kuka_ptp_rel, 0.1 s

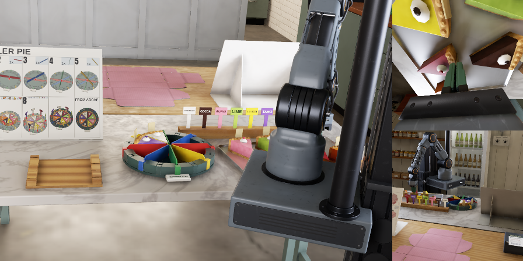R joints 95 31 121 0 28 -131, 29 -382 70, 0 0 -100, 60 -80 0, 1. Torso joints 524. Base. Camera 0 1353 721, 21 -91 -36, -96 -26 8

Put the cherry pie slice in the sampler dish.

PTP_REL {A1 0.00, A2 -1.39, A3 0.07, A4 -0.01, A5 1.32, A6 0.01}
GRIP(0.4)
